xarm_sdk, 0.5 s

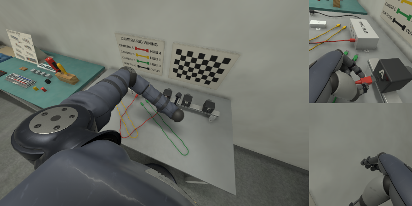R 499 -329 455, 76 47 -45, 64 -66 39, 96, tips 15 -12 123, 21 106 124, 4 106 125, -13 107 122, -28 104 102. L 521 238 103, 69 19 -69, 26 -96 0, 3, tips 15 -34 124, 16 -59 125, 7 -45 63, -10 -43 56, -22 -42 51. Base. Head 34 53. Camera 112 41 695, 50 34 -80, 56 -83 0
right.set_servo_cartesian([499.0, -329.3, 455.4, 139.0, -53.3, 79.3])
right.set_gripper_position(850)
right.move_thumb(14.9, -12.0, 123.1)
right.move_index(21.1, 105.6, 124.2)
right.move_middle(3.9, 106.3, 125.3)
right.move_ring(-12.5, 106.7, 121.6)
right.move_little(-28.1, 104.4, 102.2)
left.set_servo_cartesian([520.5, 238.2, 103.5, -179.8, -46.1, 15.1])
left.set_gripper_position(30)
left.move_thumb(15.3, -33.6, 123.9)
left.move_index(16.4, -59.0, 125.1)
left.move_middle(6.6, -45.1, 62.8)
left.move_ring(-10.1, -43.1, 55.8)
left.move_little(-21.9, -41.8, 51.3)
base.move(0.0, 0.0, 0.0)
head.move(34.3, 53.1)

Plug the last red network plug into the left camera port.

right.set_servo_cartesian([498.6, -329.0, 455.6, 139.0, -53.3, 79.4])
left.set_servo_cartesian([532.0, 240.4, 103.4, -180.0, -46.1, 15.3])
left.set_gripper_position(0)
left.move_thumb(17.3, -49.5, 118.7)
left.move_index(18.7, -43.9, 119.2)
left.move_middle(6.6, -45.1, 62.7)
left.move_ring(-10.4, -42.5, 55.9)
left.move_little(-21.3, -41.0, 51.5)
head.move(34.2, 53.1)
